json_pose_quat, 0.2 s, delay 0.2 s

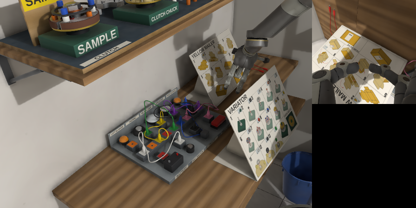R 510 -331 1048, 32 -53 -78, 6 84 -54, 22, tips 0 -23 158, 30 125 157, 0 21 160, -30 125 157. Base. Camera 293 1013 1739, 38 -74 -55, -91 -41 -8
{"arm": {"position": [0.510, -0.331, 1.048], "rotation": [0.166, -0.016, 0.944, -0.285], "gripper": 0.022, "thumb": [0.000, -0.023, 0.158], "index": [0.030, 0.125, 0.157], "middle": [0.000, 0.021, 0.160], "ring": [-0.030, 0.125, 0.157]}, "base": [0.000, 0.000, 0.000]}

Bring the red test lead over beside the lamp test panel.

{"arm": {"position": [0.484, -0.354, 1.038], "rotation": [0.124, 0.029, 0.947, -0.296], "gripper": 0.021, "thumb": [0.000, -0.024, 0.157]}}
